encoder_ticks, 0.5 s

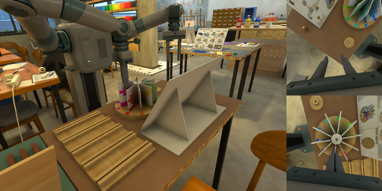R joints 119 26 -115 118 -71 69 11, 500 -87 142, 0 0 -100, 95 -32 0, 3. L joints 121 56 -110 119 -73 87 14, 503 304 190, 0 0 -100, -72 -70 0, 52. Torso joints 617. Base. Camera 1090 -546 431, -65 63 -43, 71 70 -6
3402,2342,741,3390,1238,2831,2176,3,3423,2688,794,3407,1221,3039,2208,52,617,0,0,2048

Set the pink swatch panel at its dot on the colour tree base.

3389,2340,734,3395,1220,2821,2185,0,3423,2688,794,3407,1221,3039,2208,52,617,0,0,2048
